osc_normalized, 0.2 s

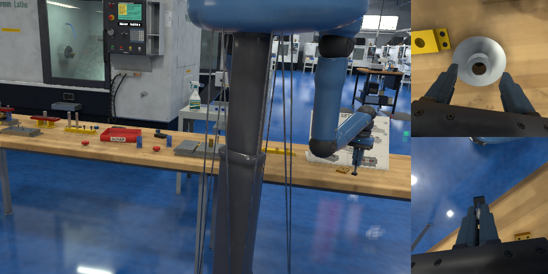R 395 -268 129, 0 1 -100, 0 100 1, 8. L 552 419 78, 0 0 -100, -24 97 0, 68. Base. Camera -1120 -674 600, 73 63 -27, 66 -75 5

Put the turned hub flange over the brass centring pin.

[0.000, 0.000, 0.000, 0.000, 0.000, 0.000, 1.00, 0.006, -0.004, -0.072, 0.000, 0.000, 0.000, -0.45, 0.000, 0.000, 0.000]
